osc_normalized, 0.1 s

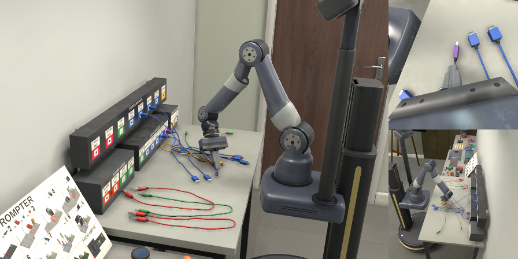R 362 15 18, -32 49 -81, 84 54 -1, 0. Base. Camera 92 1609 758, 21 -92 -34, -97 -24 3

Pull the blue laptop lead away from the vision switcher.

[0.000, 0.000, 0.000, 0.000, 0.000, 0.000, 0.75, 0.000, 0.000, 0.000]
